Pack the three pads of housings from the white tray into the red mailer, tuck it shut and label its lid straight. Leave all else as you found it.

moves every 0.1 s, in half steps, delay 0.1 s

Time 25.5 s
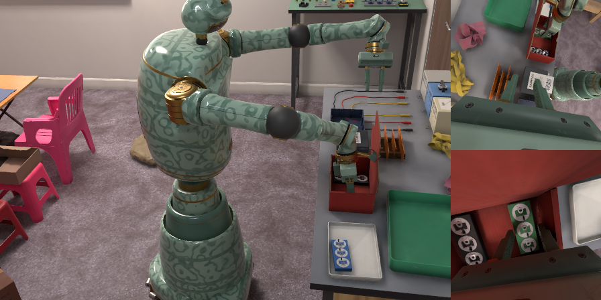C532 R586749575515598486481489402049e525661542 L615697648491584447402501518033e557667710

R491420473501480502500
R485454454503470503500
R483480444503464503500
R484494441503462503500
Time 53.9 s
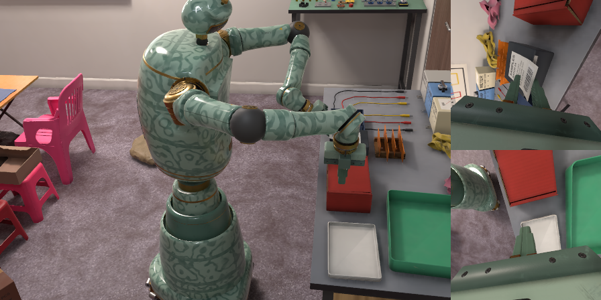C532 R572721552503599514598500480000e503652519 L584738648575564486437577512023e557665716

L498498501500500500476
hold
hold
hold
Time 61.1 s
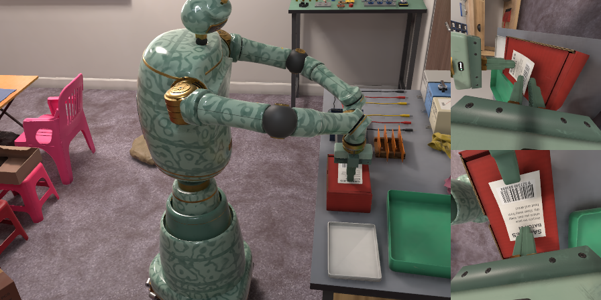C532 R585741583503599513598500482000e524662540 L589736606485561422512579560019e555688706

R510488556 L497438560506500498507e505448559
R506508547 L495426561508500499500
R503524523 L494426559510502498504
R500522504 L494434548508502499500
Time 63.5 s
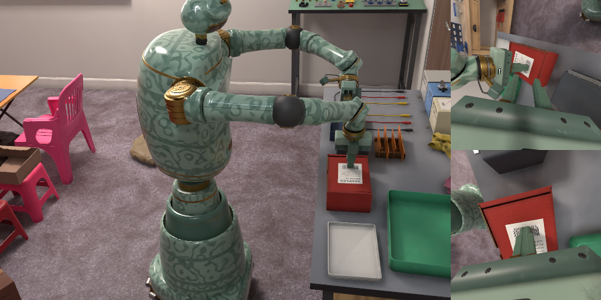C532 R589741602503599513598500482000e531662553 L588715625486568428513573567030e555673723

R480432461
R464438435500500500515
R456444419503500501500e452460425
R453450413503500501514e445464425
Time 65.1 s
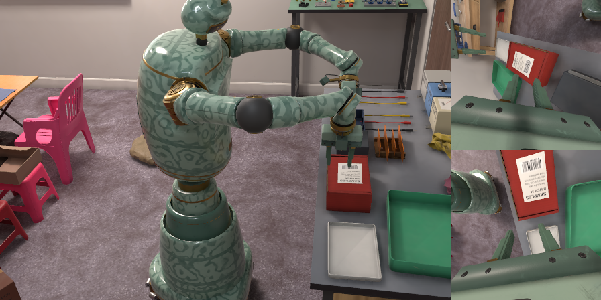C532 R572715567503599514598500482050e507648524 L588715625486568428513573567030e555673723

hold
hold
hold
hold
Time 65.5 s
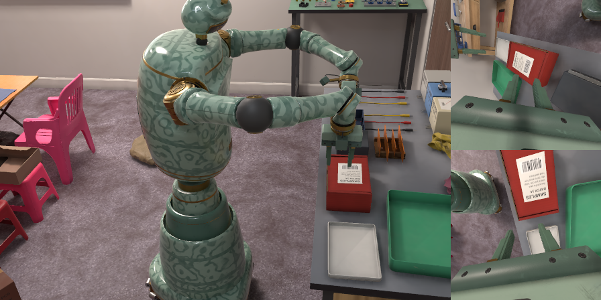C532 R572715567502599514598500482050e507648524 L588715625486568428513573567030e555673723

done
